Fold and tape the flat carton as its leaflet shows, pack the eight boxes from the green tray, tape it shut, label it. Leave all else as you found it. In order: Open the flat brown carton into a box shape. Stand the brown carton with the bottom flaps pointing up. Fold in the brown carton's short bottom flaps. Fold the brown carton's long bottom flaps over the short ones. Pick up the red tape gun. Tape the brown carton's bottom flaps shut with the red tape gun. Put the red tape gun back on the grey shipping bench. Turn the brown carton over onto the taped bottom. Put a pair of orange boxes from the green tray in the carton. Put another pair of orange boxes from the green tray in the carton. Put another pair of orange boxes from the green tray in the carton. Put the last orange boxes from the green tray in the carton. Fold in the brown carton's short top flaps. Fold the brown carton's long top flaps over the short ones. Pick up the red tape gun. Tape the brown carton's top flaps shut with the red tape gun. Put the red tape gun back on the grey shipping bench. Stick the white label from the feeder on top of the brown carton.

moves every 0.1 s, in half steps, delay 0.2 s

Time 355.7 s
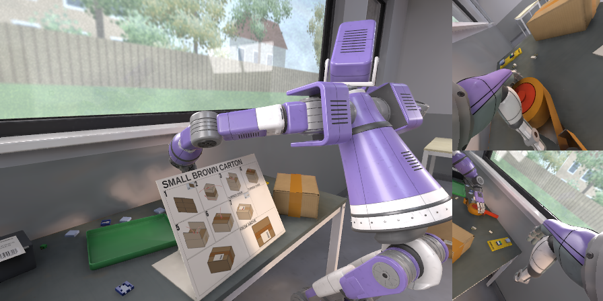C512 R622536585475597507407474525078t515500625i521594626m504594626r488594622e713517535 L482613513501600505428505430096t515531612i521375612m504375613r488375610e490528441

L512442485500496500500
L511436487503492499500
L507420492505482498500
L503408497508472496500
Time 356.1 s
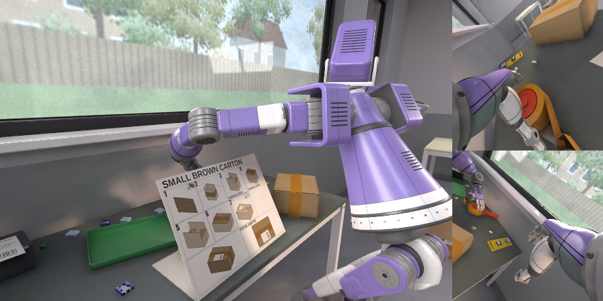C512 R622536585475597506407474525078t515500625i521594626m504594626r488594622e713517535 L484603511501600506430505429096t515531612i521376612m504375613r488375610e490523432

L500396500510466495500
L500396500510466495500
L502400501510466495500
L501398503510464495500
